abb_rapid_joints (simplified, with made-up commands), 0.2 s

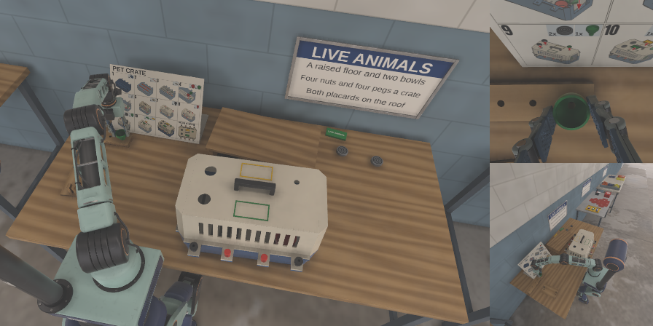R joints -27 67 -6 50 6 63 8, 640 284 67, 1 0 -100, 26 -97 0, 46. Torso joints 315. Base. Camera -223 -367 1192, 58 6 -81, 17 -98 5
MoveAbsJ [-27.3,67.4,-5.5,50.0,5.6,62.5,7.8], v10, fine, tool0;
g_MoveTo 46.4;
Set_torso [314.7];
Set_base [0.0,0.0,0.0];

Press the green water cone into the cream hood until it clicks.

g_MoveTo 36.3;
Set_base [0.0,0.1,0.0];
